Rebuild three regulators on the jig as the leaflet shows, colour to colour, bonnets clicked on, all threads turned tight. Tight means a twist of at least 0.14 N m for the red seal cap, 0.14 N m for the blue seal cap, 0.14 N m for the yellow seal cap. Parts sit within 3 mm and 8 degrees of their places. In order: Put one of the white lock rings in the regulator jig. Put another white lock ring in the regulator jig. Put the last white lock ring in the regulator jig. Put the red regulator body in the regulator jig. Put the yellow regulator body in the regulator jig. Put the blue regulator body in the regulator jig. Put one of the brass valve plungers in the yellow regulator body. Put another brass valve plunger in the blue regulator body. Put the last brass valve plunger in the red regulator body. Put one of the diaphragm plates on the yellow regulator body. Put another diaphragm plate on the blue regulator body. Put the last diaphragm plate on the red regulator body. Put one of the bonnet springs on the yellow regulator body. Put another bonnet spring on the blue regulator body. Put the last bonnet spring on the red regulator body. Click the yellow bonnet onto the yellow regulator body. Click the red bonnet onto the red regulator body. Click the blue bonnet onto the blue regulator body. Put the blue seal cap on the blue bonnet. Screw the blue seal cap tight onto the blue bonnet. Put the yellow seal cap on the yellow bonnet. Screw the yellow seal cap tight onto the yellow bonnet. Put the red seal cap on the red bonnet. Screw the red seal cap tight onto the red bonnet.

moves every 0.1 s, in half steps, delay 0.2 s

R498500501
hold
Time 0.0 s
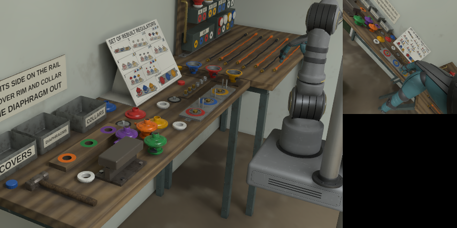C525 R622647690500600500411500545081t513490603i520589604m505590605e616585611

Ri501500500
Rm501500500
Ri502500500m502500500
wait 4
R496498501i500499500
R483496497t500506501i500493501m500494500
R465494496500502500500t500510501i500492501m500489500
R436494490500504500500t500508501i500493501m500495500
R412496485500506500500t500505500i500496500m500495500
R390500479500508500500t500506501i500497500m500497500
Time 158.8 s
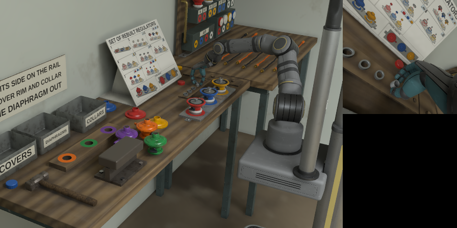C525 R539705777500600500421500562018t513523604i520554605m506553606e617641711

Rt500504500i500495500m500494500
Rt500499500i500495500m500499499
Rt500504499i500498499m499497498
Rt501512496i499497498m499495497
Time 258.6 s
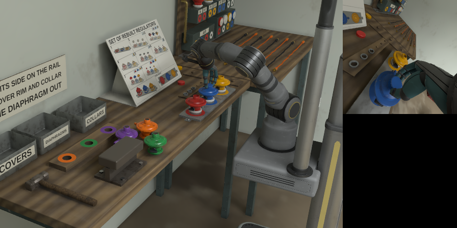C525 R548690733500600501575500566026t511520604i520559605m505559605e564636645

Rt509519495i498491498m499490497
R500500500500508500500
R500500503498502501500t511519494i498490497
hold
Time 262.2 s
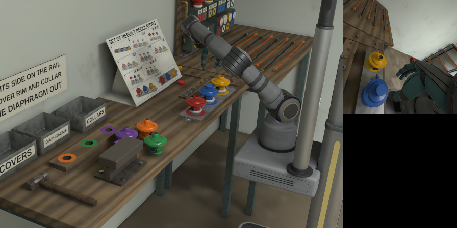C525 R548669733500600500594500535040t512513604i520566605m506565605e562636653

R495458486508494511500
R497446482509492516500
R499434478508490519500
R503424476509490523500
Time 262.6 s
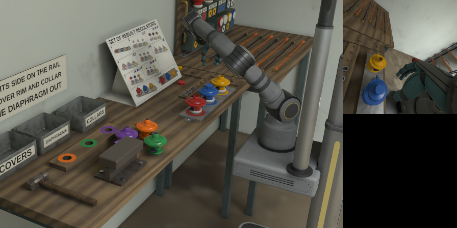C525 R547663731494600505592504538040t512513604i520566605m506565605e565633650

R507416473509488526500
R515414472508488529500
R524412475507488530500e570462477
R533416481504488534500e577462484
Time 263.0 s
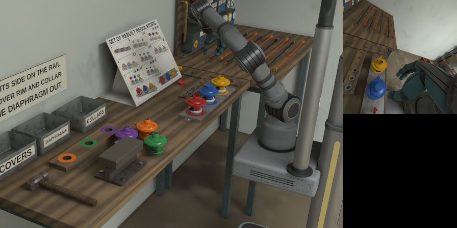C525 R548646725476597509587517546040t512513604i520566605m506565605e574628645

R542422487501488536500e584460494
R549434497495488538500e587464504
R553450509490488537500e587464519
R555468522484488533500e585468533
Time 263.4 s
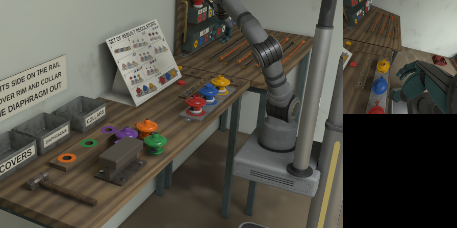C525 R554634723457590508579533552040t512513604i520566605m506565605e588621643

R552488534481490531500e579472545
R547510545475492527500e571476558
R538532554472492523500e559482568
R529556561469492515500e543488577
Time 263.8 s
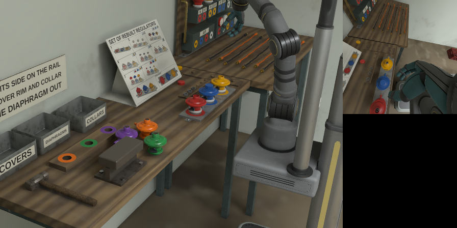C525 R562630727439579496567554552040t512513604i520566605m506565605e603616650

R515576563466494507500e525494583
R503592559466494500500e507498586
R491606553465496493500
R484614543470494485500
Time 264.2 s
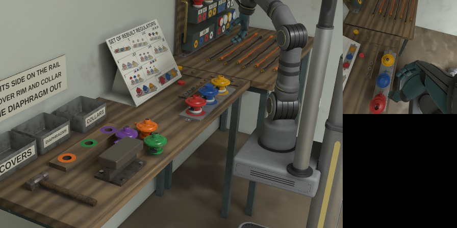C525 R566642737435572477561568542040t512513604i520566605m506565605e608614664

R480618534472494478500e456514569
R477614524479494474500e441518555
R475608513484494467500e425520539
R476600507489492461500e418524527
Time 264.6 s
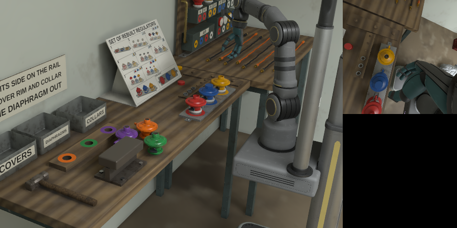C525 R564661743443573462566568532040t512513604i520566605m506565605e602616677

R481582501495492459500e418524512
R483564497502492459500e418526495
R483546493508494460500e419528479
R480528490515496462500e422530467
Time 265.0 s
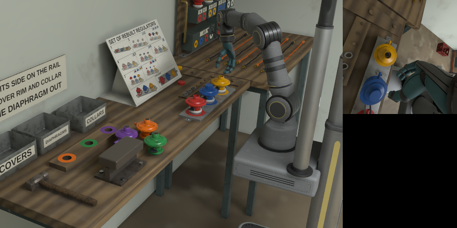C525 R561678744464583456579551532040t512513604i520566605m506565605e588620681

R479512488519498464500e426530459
R477498485521502468500e432530450
R474486481523506471500e439530445
R472476478527508476500e446530442
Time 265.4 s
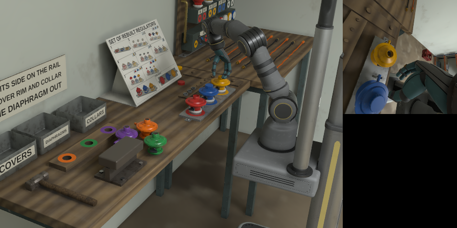C525 R558681741486593466589527537040t512513604i520566605m506565605e574626674

R470468475530508481500e457530440
R470464475531506485500e464528440
R471462474529506489500e472526444
R474464474524504493500e478524452
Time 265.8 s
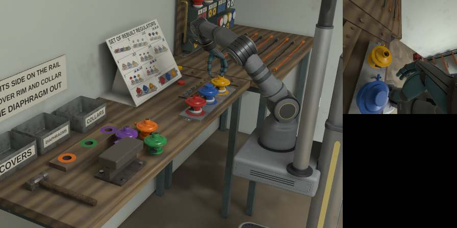C525 R553677738496598482592511537040t512513604i520566605m506565605e566631664

R477468475521504495500e484520460
R480474480517502496500e488516467
R485480486513502498500e493510476
R491488491e495508486
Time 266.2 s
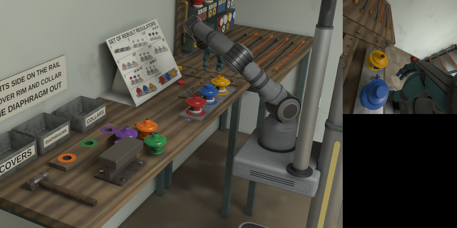C525 R549671734500600497594501535040t512513604i520566605m506565605e563634656

Re498504494
R500498500502500499500
hold
hold
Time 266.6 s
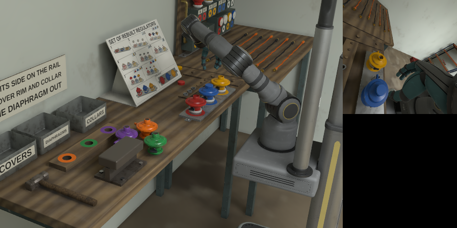C525 R548669733500600500594500535040t512513604i520566605m506565605e562635654

hold
R496498515498490501500t500496500i500503500m500504500
R492496530498478501500
R488498545498466501500i500503500
R488502553500460500500
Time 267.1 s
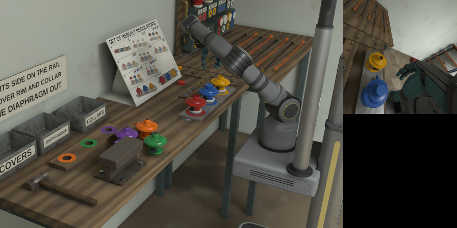C525 R548669734500600500593500538043t512512605i520567605m506567605e562635655

R488504553500456500500
R489504550502456499500
R489504547500456500500
R488504545500456500500
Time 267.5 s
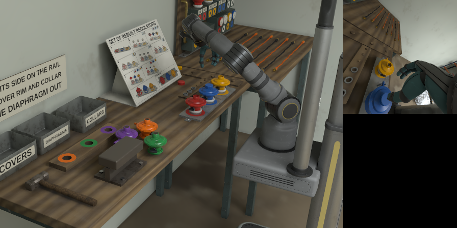C525 R546670743500600499581500559047t512510604i520569605m506569605e564633658

R490506544500454500500
R490506541501454502500
R491506539501454502500
R491504539501456502500
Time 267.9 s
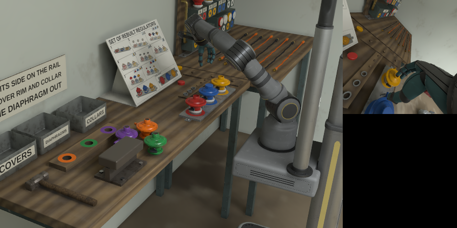C525 R544671751501600499562500579047t512509604i520569605m506569605e566630660

R491504539500456500500
R491504539500456500500
R491506539500454500500
R491506539501454502500
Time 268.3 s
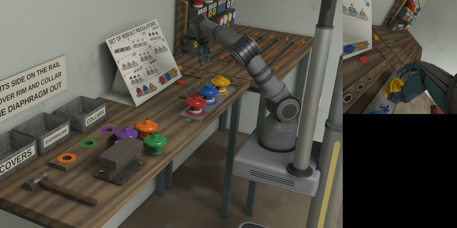C525 R542672757501600499538500593047t512509604i520569605m506569605e570627663

R491506539501456502500
R491504539501456502500
R491504539500456500500
R492504537500454500500
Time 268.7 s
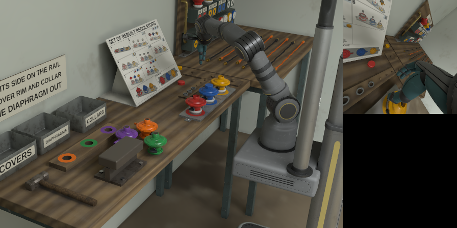C525 R540673765500600500508500600047t512509604i520569605m506569605e575624668

R492506537500454500500
R491506539501454502500
R489504540501456502500
R489504540500456500500
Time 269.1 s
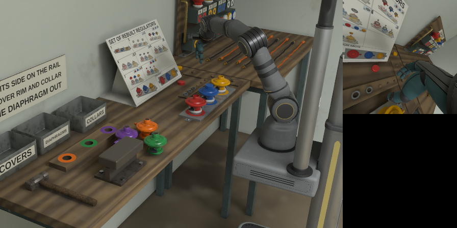C525 R539674771501600500483500599047t512509604i520569605m506569605e578623675

R490506541500456500500
R491508543500454500500
R490506544501454502500
R489508547501454502500
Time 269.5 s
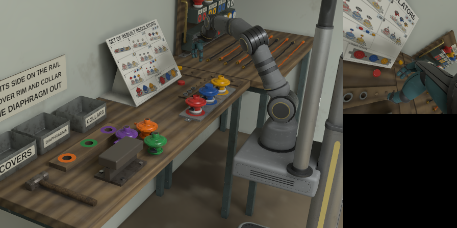C525 R537675778501600500457501590047t512509604i520569605m506569605e580625684

R486508549500456500500
R486510552500456500500
R486514552500462500500
R489516550501468502500
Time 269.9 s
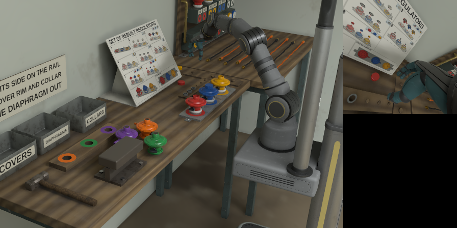C525 R535676786501600500434500575047t512509604i520569605m506569605e581631697

R493514535500480500500
hold
hold
hold
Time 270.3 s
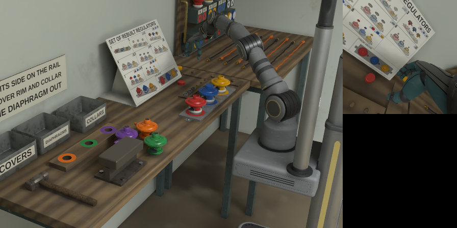C525 R533679794501600500421501562047t512509604i520569605m506569605e581640707

R500498500
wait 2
B505494500
B515484500
B526472500
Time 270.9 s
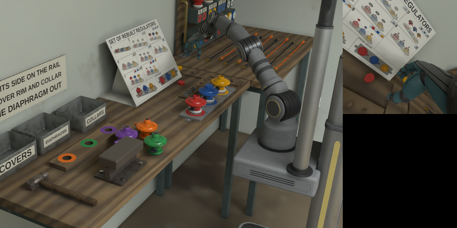C525 R533679794501600500421500562047t512509604i520569605m506569605e581640707

B535463500
B541457500
B544454500
B543454500
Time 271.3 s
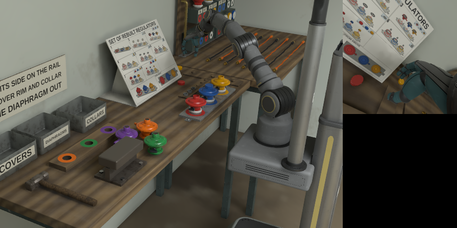C525 R528678809501600500421500562047t512509604i520569605m506569605e576640725

B539458500
B532466500
B522477500
B511489500
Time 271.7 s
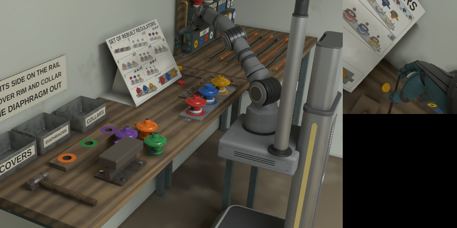C525 R521679832501600500421501562047t512509604i520569605m506569605e569640747

hold
hold
hold
hold
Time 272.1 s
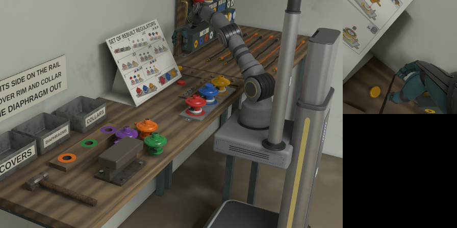C525 R519679838501600500421501562047t512509604i520569605m506569605e568640750

hold
hold
R500486500
R500470500500500503500
R502452499
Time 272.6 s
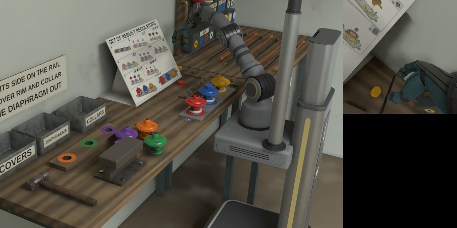C525 R519678837501600500421500562047t512509604i520569605m506569605e568640750

R500452497
R499498498
R497558502
R496604505
